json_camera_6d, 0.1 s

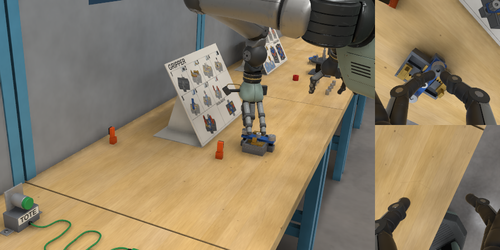R 518 -130 1644, -4 71 70, 100 2 4, 89, tips 0 -54 146, 23 103 129, 0 53 147, -23 102 129. L 199 -6 1475, -6 93 38, -16 -38 91, 6, tips 0 13 145, 23 -103 129, 0 -11 147, -23 -103 129. Base. Camera 619, 4 -93 -37
{"right": {"position": [0.518, -0.130, 1.644], "rotation": [-0.018, -0.705, 0.709, 0.999, 0.017, 0.043], "gripper": 0.089, "thumb": [0.000, -0.054, 0.146], "index": [0.023, 0.103, 0.129], "middle": [0.000, 0.053, 0.147], "ring": [-0.023, 0.102, 0.129]}, "left": {"position": [0.199, -0.006, 1.475], "rotation": [-0.986, 0.009, -0.166, -0.157, -0.379, 0.912], "gripper": 0.006, "thumb": [0.000, 0.013, 0.145], "index": [0.023, -0.103, 0.129], "middle": [0.000, -0.011, 0.147], "ring": [-0.023, -0.103, 0.129]}, "base": [0.000, 0.000, 0.000]}

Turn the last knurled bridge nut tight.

{"right": {"position": [0.519, -0.130, 1.645], "rotation": [-0.018, -0.705, 0.709, 0.999, 0.017, 0.043], "gripper": 0.089, "thumb": [0.000, -0.054, 0.145], "index": [0.023, 0.102, 0.129], "middle": [0.000, 0.053, 0.147], "ring": [-0.023, 0.103, 0.129]}, "left": {"position": [0.200, -0.006, 1.475], "rotation": [-0.786, 0.189, -0.589, -0.616, -0.326, 0.717], "gripper": 0.006, "thumb": [0.000, 0.013, 0.145], "index": [0.023, -0.103, 0.129], "middle": [0.000, -0.011, 0.147], "ring": [-0.023, -0.103, 0.129]}, "base": [0.000, 0.000, 0.000]}
